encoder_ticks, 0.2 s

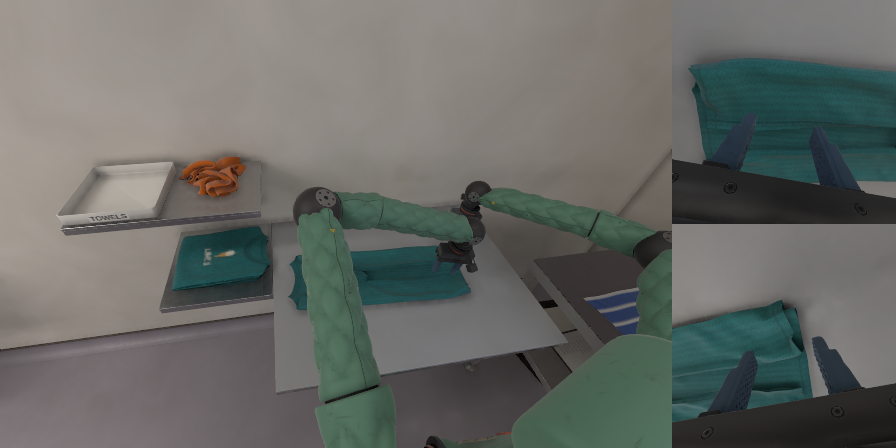R joints 97 45 -103 89 -79 76 41, 874 -258 101, -1 14 -99, 2 -99 -14, 58. L joints 108 10 -112 102 98 -74 80, 691 -141 115, 9 10 -99, 12 99 11, 56. Torso joints 611. Base. Camera 33 324 966, 73 -9 -67, -10 -99 2
3156,2556,871,3061,1150,2916,2519,58,3281,2167,778,3209,3166,1201,2963,56,611,0,0,2048

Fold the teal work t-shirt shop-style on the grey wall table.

3156,2556,871,3061,1151,2916,2519,58,3274,2111,784,3169,3174,1202,3022,58,610,0,0,2048
